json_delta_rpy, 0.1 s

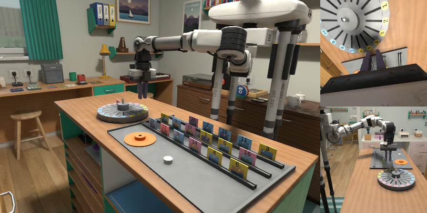R 636 -285 112, 1 -1 -100, -96 28 -1, 14. Base. Camera 1288 346 336, -74 -60 -29, -63 77 2

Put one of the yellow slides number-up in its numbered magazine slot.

{"arm": {"position": {"x": 0.4, "y": 22.7, "z": -1.0}, "rotation": {"roll": -0.1, "pitch": -0.1, "yaw": 0.7}}}
